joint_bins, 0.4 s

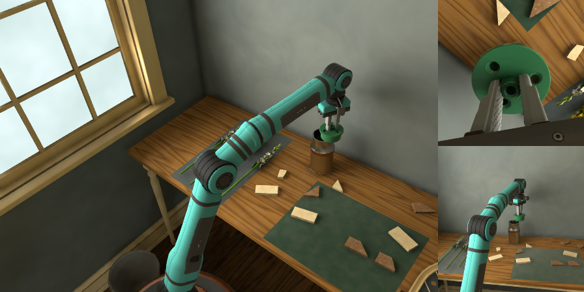R joints 30 20 60 0 100 -74, 737 -396 276, 0 0 -100, -69 72 0, 21. Camera -494 -658 1281, 63 41 -66, 46 -88 -11

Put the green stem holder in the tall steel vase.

127 128 128 128 128 129 0
